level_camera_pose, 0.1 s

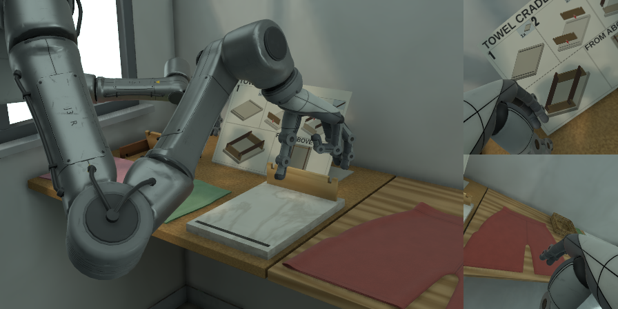R 126 348 935, 0 100 0, 91 0 40, 104, tips 9 -10 133, 26 112 135, 7 113 135, -11 44 72. L -80 549 1778, 1 100 0, -63 1 -78, 24, tips 15 -30 134, 26 -70 135, 7 -70 136, -11 -43 71. Base. Camera 672, -1 33 94, 100 2 0
R532587484500600500591500540104t500500500i500500500m500500500r500500500 L480637694501600500437501422024t500500500i500500500m500500500r500500500 B500500500

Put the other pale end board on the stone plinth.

R532587484500600500591500541104 L469637704500600500438500422024i500501500m499500500
